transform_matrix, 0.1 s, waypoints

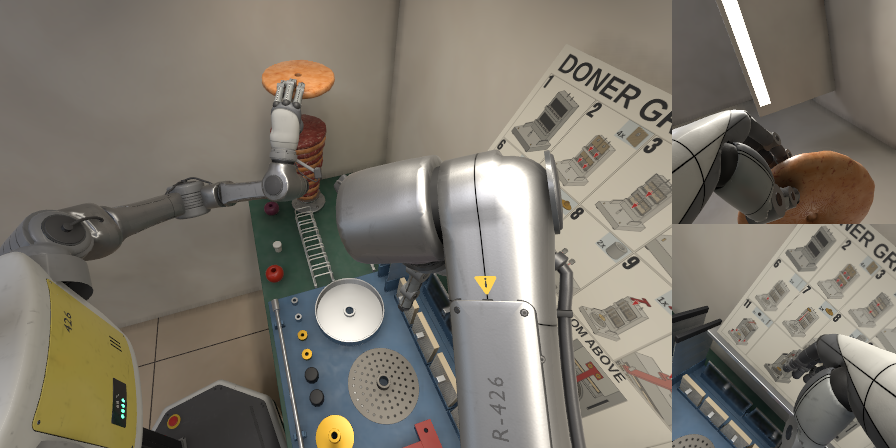R 620 -170 511, 0 0 -100, 100 0 0, 104, tips 9 -10 133, 25 112 135, 7 113 135, -11 113 131. L 655 404 523, 54 82 20, 3 22 -97, 13, tips 16 -36 133, 26 -65 135, 7 -65 135, -11 -65 131. Base. Camera 400 -318 899, 28 60 -75, 88 -46 -4
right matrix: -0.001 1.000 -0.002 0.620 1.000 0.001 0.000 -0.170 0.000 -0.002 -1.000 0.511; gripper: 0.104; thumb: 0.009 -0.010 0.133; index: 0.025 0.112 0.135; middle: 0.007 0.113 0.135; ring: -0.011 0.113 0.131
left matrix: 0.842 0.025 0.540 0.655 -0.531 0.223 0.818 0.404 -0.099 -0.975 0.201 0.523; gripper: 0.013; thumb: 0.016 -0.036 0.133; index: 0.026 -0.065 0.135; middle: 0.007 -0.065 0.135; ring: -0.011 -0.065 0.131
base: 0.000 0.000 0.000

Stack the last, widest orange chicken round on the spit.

right matrix: -0.001 1.000 -0.001 0.620 1.000 0.001 0.000 -0.170 0.000 -0.001 -1.000 0.511; ring: -0.011 0.114 0.131
left matrix: 0.842 0.032 0.538 0.663 -0.525 0.273 0.806 0.470 -0.121 -0.962 0.246 0.511; gripper: 0.000; thumb: 0.016 -0.072 0.117; index: 0.022 -0.045 0.126; middle: 0.006 -0.053 0.129; ring: -0.011 -0.058 0.129
